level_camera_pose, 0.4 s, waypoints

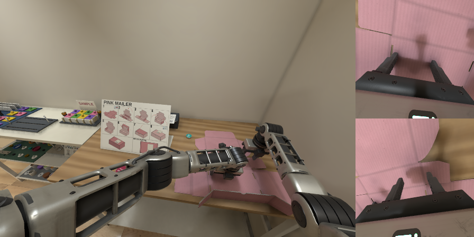R 369 523 400, -5 99 15, 99 7 -11, 60. L 216 556 324, 3 96 27, 99 0 -11, 85. Base. Camera 573, 0 57 82, 100 0 0
R592631350495599515599507489060 L554639331503596527599500489085 B500500500

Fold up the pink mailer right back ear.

R595632351497599514599504489020 L553643330503597525599500487085
